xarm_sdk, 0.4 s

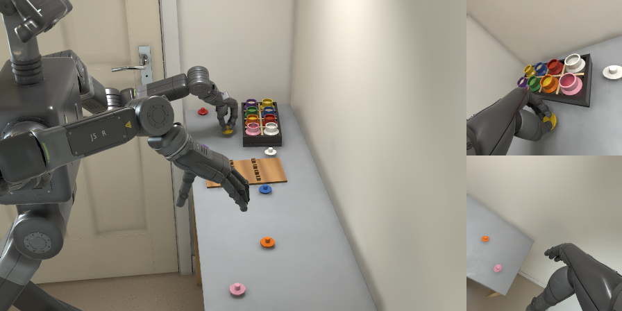R 382 -327 339, 0 0 -100, 100 0 0, 96, tips 15 -12 123, 21 106 124, 4 106 125, -13 107 122, -28 104 102. L 462 491 39, 0 0 -100, -76 -65 0, 5, tips 15 -36 124, 23 -55 125, 6 -57 125, -9 -40 59, -21 -39 54. Base. Camera 360 -1267 1030, 6 84 -53, 100 -7 -1
right.set_servo_cartesian([382.2, -326.6, 339.1, -179.9, -0.1, 90.0])
right.set_gripper_position(850)
right.move_thumb(14.9, -12.0, 123.1)
right.move_index(21.1, 105.6, 124.2)
right.move_middle(3.9, 106.3, 125.3)
right.move_ring(-12.5, 106.7, 121.6)
right.move_little(-28.2, 104.3, 102.2)
left.set_servo_cartesian([461.6, 491.2, 39.1, 179.9, 0.0, -49.5])
left.set_gripper_position(44)
left.move_thumb(15.3, -36.1, 124.3)
left.move_index(23.4, -55.2, 125.5)
left.move_middle(5.9, -57.1, 125.2)
left.move_ring(-9.3, -39.8, 58.7)
left.move_little(-21.0, -39.4, 53.6)
base.move(0.0, 0.0, 0.0)

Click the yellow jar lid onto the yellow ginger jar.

right.set_servo_cartesian([381.7, -326.7, 339.2, -179.9, -0.1, 90.0])
left.set_servo_cartesian([476.8, 503.4, 103.3, 179.9, 0.0, -49.5])
left.set_gripper_position(0)
left.move_thumb(16.4, -50.8, 119.2)
left.move_index(22.2, -48.7, 122.9)
left.move_middle(5.8, -49.1, 122.2)
left.move_ring(-10.4, -40.8, 57.1)
left.move_little(-21.3, -41.3, 51.5)
base.move(0.0, -0.1, 0.0)
